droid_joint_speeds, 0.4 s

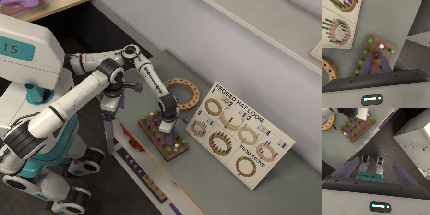R joints 149 10 -112 77 -32 98 -120, 372 -25 316, 0 0 -100, 0 -100 0, 128. L joints 102 20 -100 72 97 -81 41, 589 102 56, 17 -3 -99, -19 -98 0, 27. Torso joints 213. Base. Camera 590 -592 1178, -6 61 -79, 98 19 8

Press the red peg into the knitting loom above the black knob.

[0.00, 0.00, 0.00, 0.00, 0.00, 0.00, 0.00, 0.00, 0.00, 0.00, 0.00, 0.00, 0.00, 0.00, 0.00, 1.00, 0.000, 0.000, 0.000, 0.000]
